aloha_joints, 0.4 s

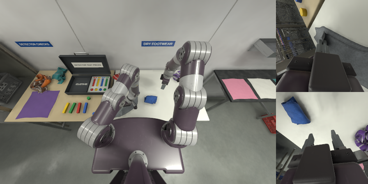R joints 5 44 0 107 0 28 -75, 470 -227 1013, 1 0 -100, 94 -35 1, 60. L joints -27 80 -13 112 154 -48 -90, 283 156 890, -43 59 -68, 40 -55 -73, 3. Torso joints 830. Base. Head 0 60. Camera 10 -1 1689, 50 0 -87, 0 -100 0
[-0.480, 1.396, -0.230, 1.953, 2.685, -0.843, -1.579, 0.03, 0.091, 0.767, 0.007, 1.861, -0.001, 0.495, -1.308, 0.64, 0.830, 0.000, 0.000, 0.000, 0.000, 1.048]

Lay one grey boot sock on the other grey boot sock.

[-0.513, 1.510, -0.246, 1.784, 2.731, -1.047, -1.606, 0.03, 0.091, 0.767, 0.007, 1.862, 0.000, 0.494, -1.309, 0.64, 0.830, 0.000, 0.000, 0.000, 0.000, 1.048]
